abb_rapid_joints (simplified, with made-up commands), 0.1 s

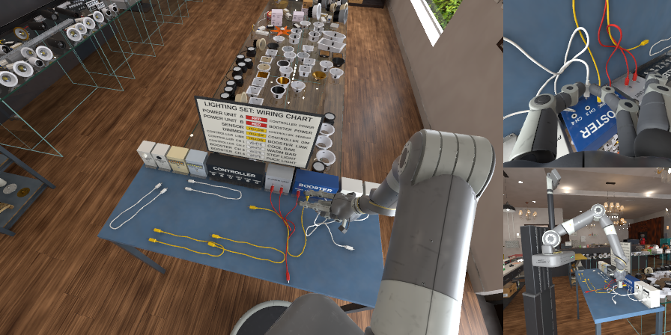R joints -31 56 -12 107 -91 -50 36, 482 320 85, -16 50 -85, -33 78 52, 5, tips 0 -15 175, 30 108 170, 0 13 177, -30 96 176. Torso joints 929. Base. Head 48 54. Camera -11 211 969, 39 44 -81, 75 -67 0
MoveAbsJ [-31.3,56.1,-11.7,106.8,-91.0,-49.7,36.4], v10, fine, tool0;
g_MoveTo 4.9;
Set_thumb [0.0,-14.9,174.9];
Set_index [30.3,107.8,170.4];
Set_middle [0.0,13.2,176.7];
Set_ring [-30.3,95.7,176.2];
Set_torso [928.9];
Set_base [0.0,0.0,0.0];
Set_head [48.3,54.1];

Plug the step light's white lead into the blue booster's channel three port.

MoveAbsJ [-30.6,60.7,-11.7,99.0,-96.5,-56.0,38.3], v400, fine, tool0;
g_MoveTo 0.0;
Set_thumb [0.0,6.3,164.1];
Set_index [30.3,108.3,170.3];
Set_middle [0.0,-18.5,158.9];
Set_ring [-30.3,96.3,175.8];
